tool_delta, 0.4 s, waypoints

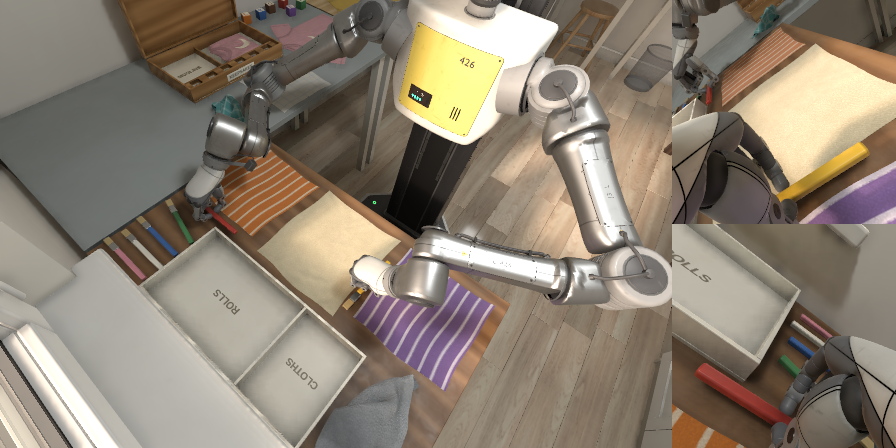R -287 753 527, 0 100 0, -66 0 -75, 1, tips 18 39 122, 19 64 123, 7 48 70, -11 45 62. L 123 754 331, 0 100 0, 75 0 -66, 0, tips 18 -39 123, 19 -64 124, 7 -48 70, -11 -46 62. Base. Camera 774, 5 83 56, 100 -6 0

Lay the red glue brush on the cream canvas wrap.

R500500485500500500499t500505498i501495498m500500500r500500500 L500500486500500500499t501495498i501505498m500500500r500500500 B500500500
